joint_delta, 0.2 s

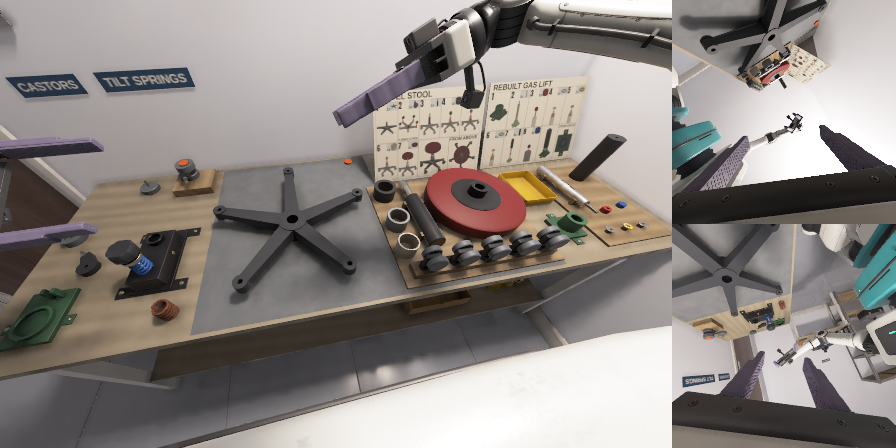R joints 117 51 -114 85 -10 67 -53, 486 -102 397, -9 90 -42, -91 10 41, 70. L joints 38 53 -12 69 141 -98 82, 477 295 337, 4 -100 -3, 92 2 40, 128. Torso joints 340. Base. Head -12 50. Camera 146 -16 555, 63 -13 -77, -21 -98 0

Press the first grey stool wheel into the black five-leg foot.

R488536481580556347613500 L551461460436491474530500 B500500500 E501500
